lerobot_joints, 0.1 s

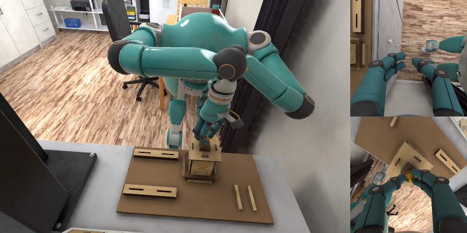R joints 122 37 -68 79 -84 102 -59, 533 -1 193, 0 -3 -100, 63 -77 3, 12, tips 0 -14 145, 12 14 146, -12 15 146. L joints 88 41 -43 143 82 -98 112, 296 4 130, 3 -37 -93, -100 0 -3, 12, tips 0 15 146, 12 -14 147, -12 -14 147. Torso joints 377. Camera 895 -103 600, -74 0 -68, -4 100 4
{"right_j1.pos": 121.8, "right_j2.pos": 36.5, "right_j3.pos": -68.0, "right_j4.pos": 79.2, "right_j5.pos": -84.0, "right_j6.pos": 101.8, "right_j7.pos": -59.0, "right_grip.pos": 9, "right_thumb_x.pos": 0.0, "right_thumb_y.pos": -14.4, "right_thumb_z.pos": 145.2, "right_index_x.pos": 11.5, "right_index_y.pos": 13.9, "right_index_z.pos": 146.2, "right_middle_x.pos": -11.5, "right_middle_y.pos": 15.3, "right_middle_z.pos": 146.4, "left_j1.pos": 87.5, "left_j2.pos": 41.0, "left_j3.pos": -42.7, "left_j4.pos": 143.5, "left_j5.pos": 81.8, "left_j6.pos": -98.1, "left_j7.pos": 112.1, "left_grip.pos": 10, "left_thumb_x.pos": 0.0, "left_thumb_y.pos": 15.2, "left_thumb_z.pos": 145.6, "left_index_x.pos": 11.5, "left_index_y.pos": -14.4, "left_index_z.pos": 146.9, "left_middle_x.pos": -11.5, "left_middle_y.pos": -14.4, "left_middle_z.pos": 146.7, "t1.pos": 377.0}

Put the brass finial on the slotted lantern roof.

{"right_j1.pos": 121.4, "right_j2.pos": 36.5, "right_j3.pos": -68.2, "right_j4.pos": 79.5, "right_j5.pos": -84.3, "right_j6.pos": 101.4, "right_j7.pos": -58.8, "right_grip.pos": 0, "right_thumb_x.pos": 0.0, "right_thumb_y.pos": -1.9, "right_thumb_z.pos": 139.4, "right_index_x.pos": 11.5, "right_index_y.pos": 4.4, "right_index_z.pos": 142.7, "right_middle_x.pos": -11.5, "right_middle_y.pos": 4.3, "right_middle_z.pos": 142.5, "left_j1.pos": 87.5, "left_j2.pos": 41.0, "left_j3.pos": -42.7, "left_j4.pos": 143.5, "left_j5.pos": 81.8, "left_j6.pos": -98.1, "left_j7.pos": 112.1, "left_grip.pos": 10, "left_thumb_x.pos": 0.0, "left_thumb_y.pos": 15.3, "left_thumb_z.pos": 145.5, "left_index_x.pos": 11.5, "left_index_y.pos": -14.9, "left_index_z.pos": 146.9, "left_middle_x.pos": -11.5, "left_middle_y.pos": -13.6, "left_middle_z.pos": 146.7, "t1.pos": 377.0}
